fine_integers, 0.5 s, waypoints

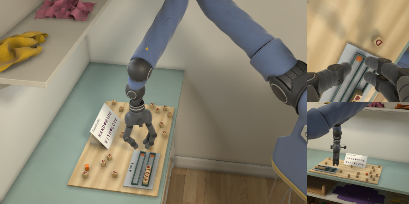R 544 -528 882, -5 5 -100, -98 19 6, 22, tips 0 -23 177, 15 21 178, -15 22 179. Base. Camera 1017 576 1920, -36 -74 -57, -90 43 1
54369,-52825,88199,19904,-24184,-1172,2218,0,-2300,17661,1517,2118,17807,-1517,2217,17858,0,0,0

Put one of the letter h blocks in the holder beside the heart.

51831,-72393,88270,18823,-25033,-642,2193,0,-2323,17695,1517,2164,17821,-1517,2230,17853,1,-3,0
